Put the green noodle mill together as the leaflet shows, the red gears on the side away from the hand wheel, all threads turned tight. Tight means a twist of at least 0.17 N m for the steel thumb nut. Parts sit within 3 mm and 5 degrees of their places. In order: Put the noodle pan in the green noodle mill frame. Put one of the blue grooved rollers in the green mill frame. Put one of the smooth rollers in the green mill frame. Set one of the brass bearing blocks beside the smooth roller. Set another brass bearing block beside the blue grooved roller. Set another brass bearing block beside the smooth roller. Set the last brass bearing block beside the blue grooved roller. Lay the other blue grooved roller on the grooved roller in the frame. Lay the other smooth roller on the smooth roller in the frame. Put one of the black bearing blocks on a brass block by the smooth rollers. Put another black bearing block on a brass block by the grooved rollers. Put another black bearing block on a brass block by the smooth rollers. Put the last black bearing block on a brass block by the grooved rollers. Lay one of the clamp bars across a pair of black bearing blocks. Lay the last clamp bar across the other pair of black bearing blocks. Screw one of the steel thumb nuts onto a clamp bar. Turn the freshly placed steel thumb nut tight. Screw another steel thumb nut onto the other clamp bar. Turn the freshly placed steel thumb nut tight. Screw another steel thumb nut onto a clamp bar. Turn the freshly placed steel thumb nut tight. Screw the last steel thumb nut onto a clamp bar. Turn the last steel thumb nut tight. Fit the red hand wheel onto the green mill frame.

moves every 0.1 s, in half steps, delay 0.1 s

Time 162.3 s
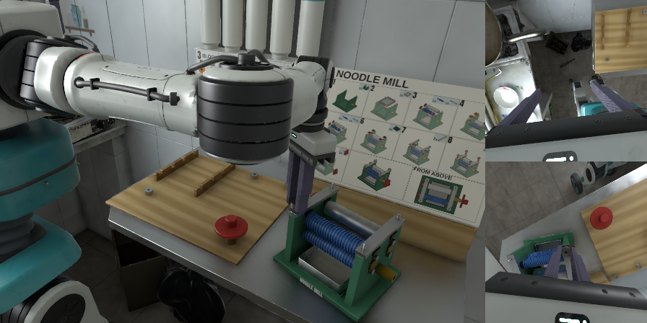C528 R532601398500600500469500595022e504525329 L370543490500600500588500452128e298498491

R502506500500618500500
R502506500500620500500
R502506500500618500500
R502506500500618500500
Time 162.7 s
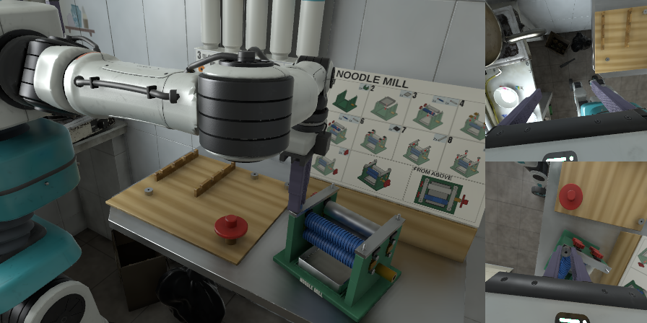C528 R532601398500600500564500577022e504524329 L370543490500600500588500452128e298498491

R502506500500618500500e500506498
R500506500500618500500
R500506500500618500500
R500506500500618500500
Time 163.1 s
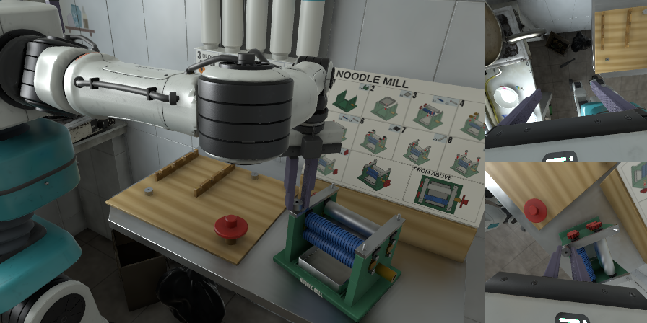C528 R532601398500600501600500509022e504525329 L370543490500600500588500452128e298497491

R500506500500618500500
R500506500500618500500
R500506500500618500500
R500506500500618500500
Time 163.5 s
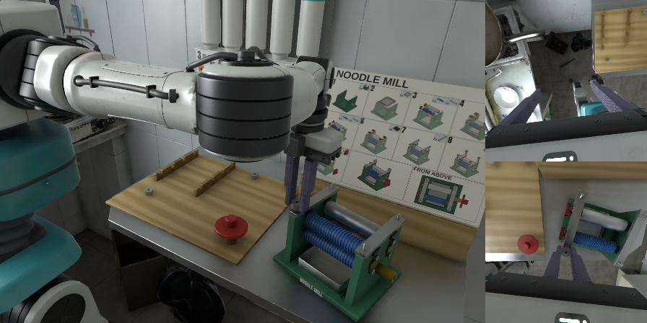C528 R532601398501600501561500420022e504524329 L370543490500600500588500452128e298497491

R500506500500618502500e502508500
R500506500500618502500
R500504500500618500500
R500504500500618500500
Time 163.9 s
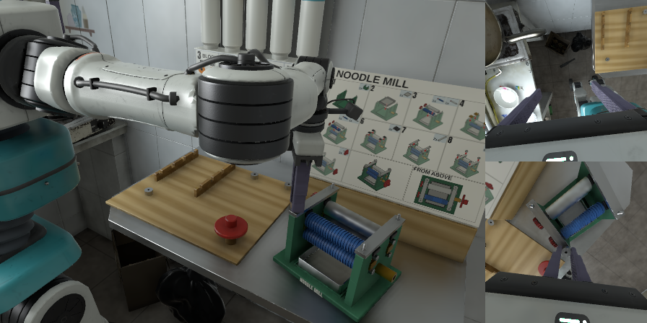C528 R532601398500600500486501401022e504525329 L370543490500600500588500452128e298498491

R500504500500618500500
R500504500500618500500
R500504502500618500500
R500504502500610500511
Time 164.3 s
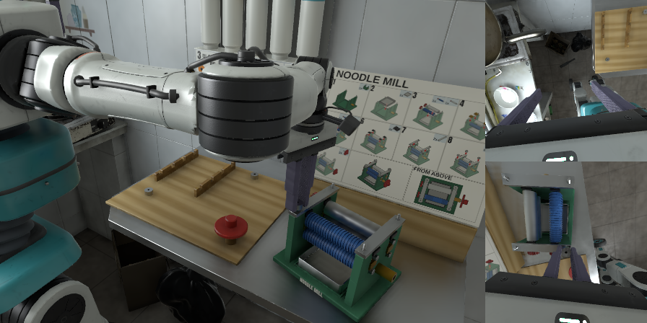C528 R532601398501600500414501449022e504524329 L370543490500600500588500452128e298497491

R500504502500568500500
R500504502500524500500
hold
R500502500500492500500
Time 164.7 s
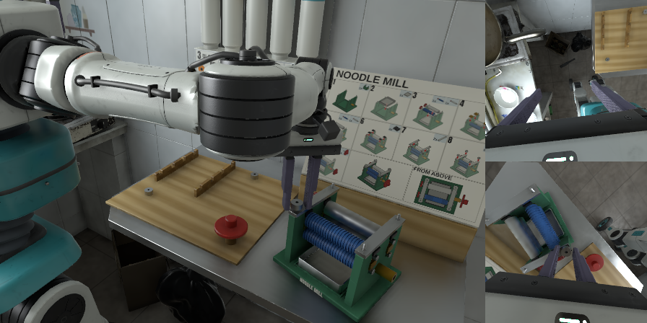C528 R532601398501600500401501488033e504524329 L370543490500600500588500452128e298498491

R500500498500450500500
R500500498500406502500e500506498
R500500500500388502500
R500498502500384500500
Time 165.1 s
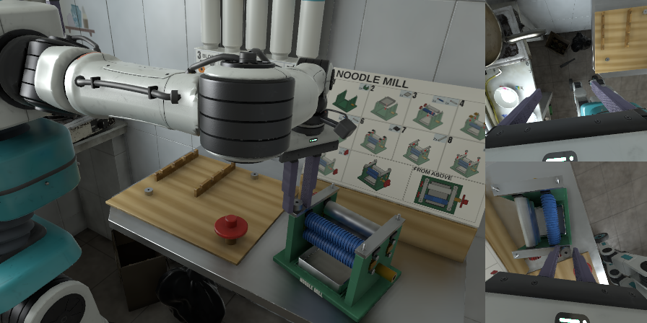C528 R532602398500600500418500443033e504525329 L370543490500600500588500452128e298497491

R500500500500384500500
R500500500502384500500
R500500500502384500500
R500500500500382500500
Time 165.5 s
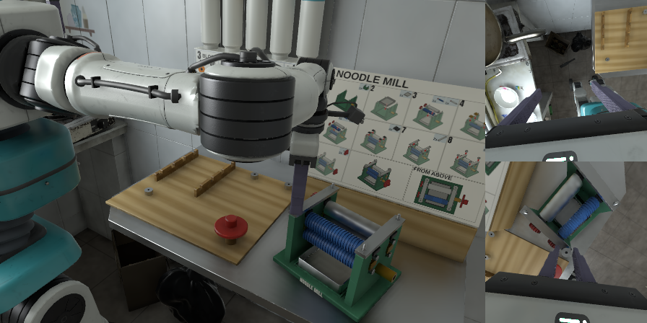C528 R532602398500600500504500400033e504524329 L370543490500600500588500452128e298497491

R500500500500382500500
R502500500500384500500e500506498
R500500500500384500500
R500500500502384500500
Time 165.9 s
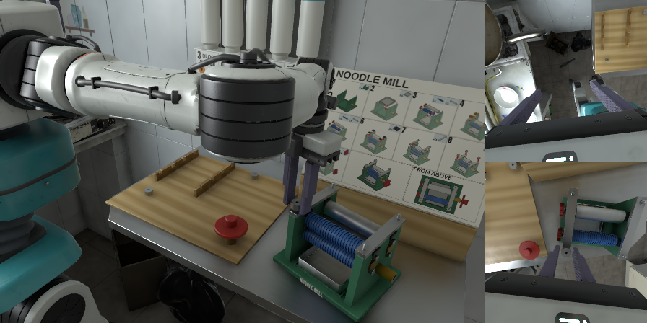C528 R533601398500600500574500433033e504525329 L370543490500600500588500452128e298497491

R500500500500384500500
R500498500500384500500
R500500500500382500500
R500500500500382500500
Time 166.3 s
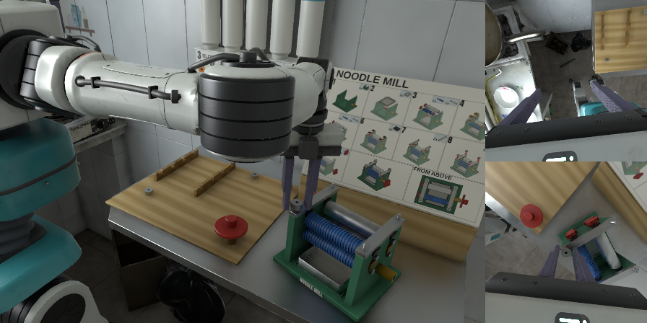C528 R532601398500600500596500527033e504524329 L370543490500600500588500452128e298497491

R500500500500384500500e500508498
R500500500500384500500
R500500500500384500500
R500500500500384502500
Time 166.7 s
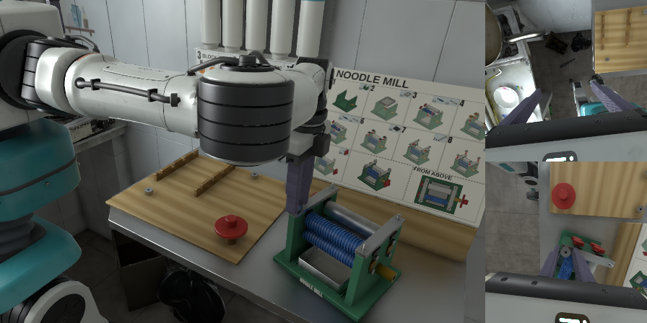C528 R532601398501600500549499587033e504525329 L370543490500600500588500452128e298498491

R500500500500384502500
R500500500500382500500
R500500500500382498500
R500500500500392500479
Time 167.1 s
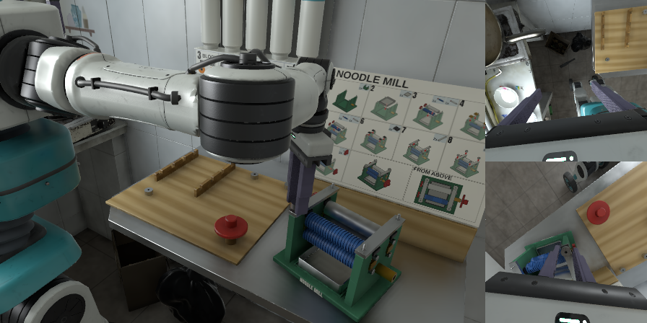C528 R532601398500600500462500593033e504525329 L370543490500600500588500452128e298498491

R500500500500434500500
R500500500500478500500
hold
R500500500500508500500
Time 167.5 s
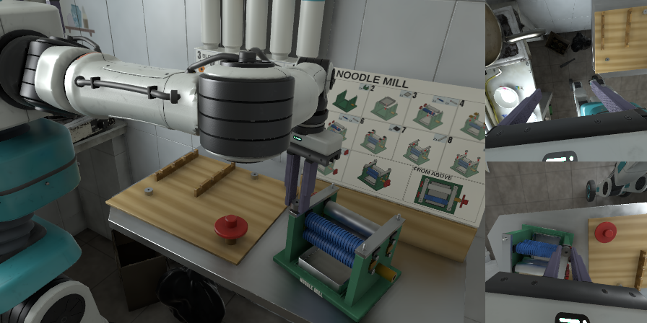C528 R532601398500600500428500570023e504524329 L370543490500600500588500452128e298498491

R500500500500550500500
R500500500500596500500
R500500500500614500500e500506498
R500500500500616500500
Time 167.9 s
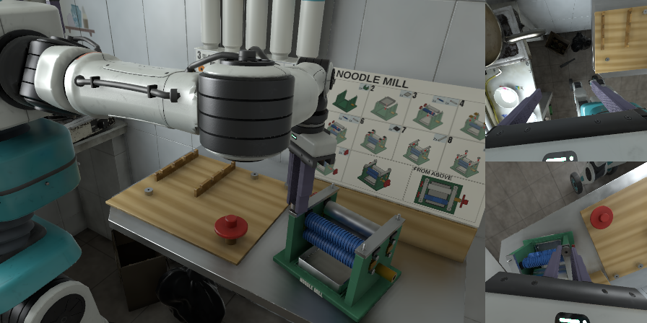C528 R532601398500600501470500595023e504524329 L370543490500600500588500452128e298498491

R500500500500616500500
R500500500500616500500
R500500500500616500500
R500500502500616500500
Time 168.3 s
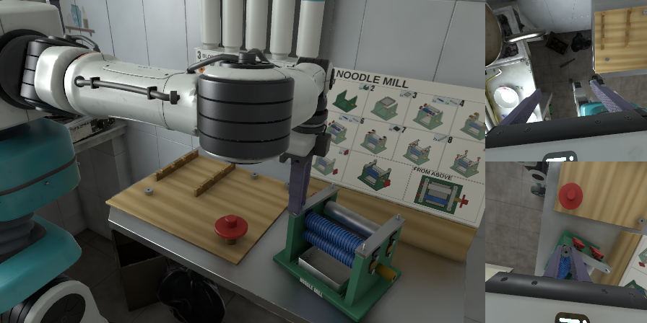C528 R532601398500600500555499583023e504525329 L370543490500600500588500452128e298497491

R500500502500618500500
R500500502500618500500
R500500500500616500500e500506498
R500500500500616500500
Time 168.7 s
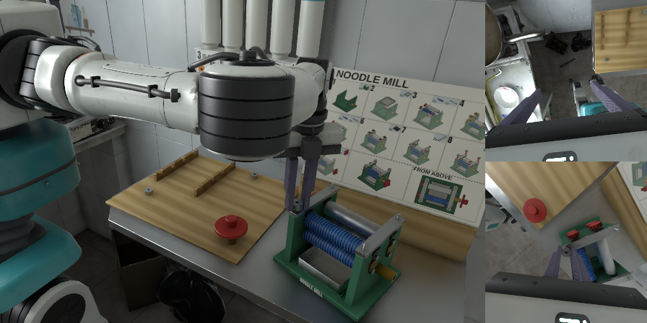C528 R532601398500600500600500508022e504524329 L370543490500600500588500452128e298497491

R500500500500616500500
R500500502500618500500
R500500500500618500500
R502500500500616500500
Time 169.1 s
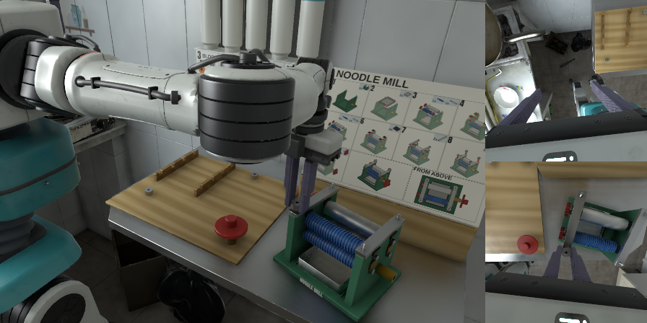C528 R532601398500600500560500420022e504525329 L370543490500600500588500452128e298497491

R502500500500616500500
R502500500500618500500
R502500500500618500500
R502500500500616500500e500508498
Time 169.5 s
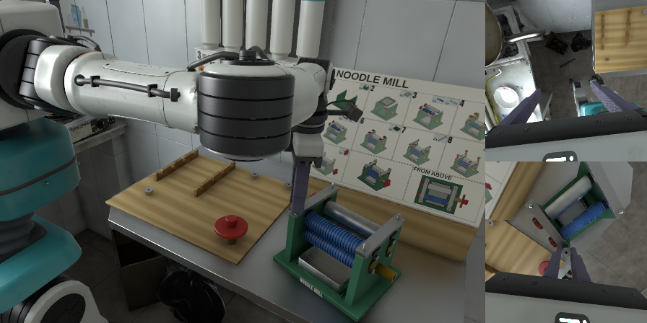C528 R532602398500600500474500403022e504524329 L370543490500600500588500452128e298497491

R502500500498616500500
R500500500498616500500
R500500500500616500500
R500500500500610500500
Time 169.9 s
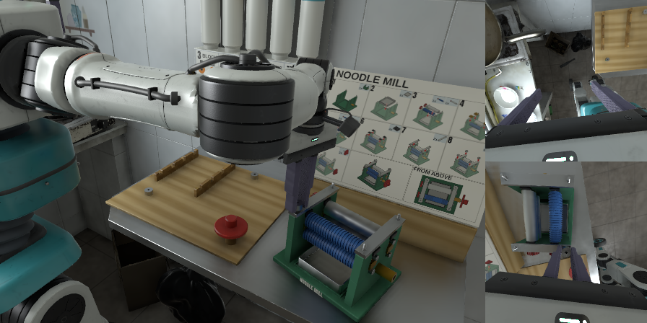C528 R532602398500600501409500459022e504525329 L370543490500600500588500452128e298497491

R500500500500568500500
R500500500500522500500
hold
hold
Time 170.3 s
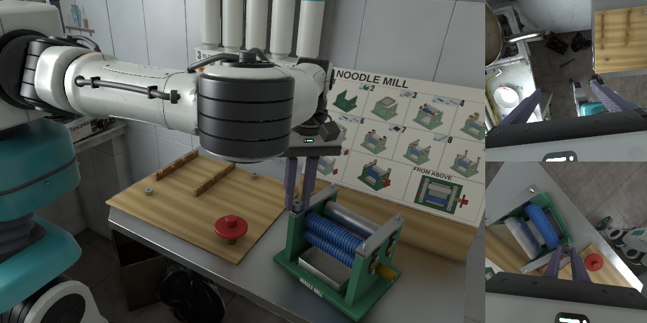C528 R532602398500600500401500488022e504525329 L370543490500600500588500452128e298497491

R500500500500500500511
hold
hold
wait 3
R500500500500474500500
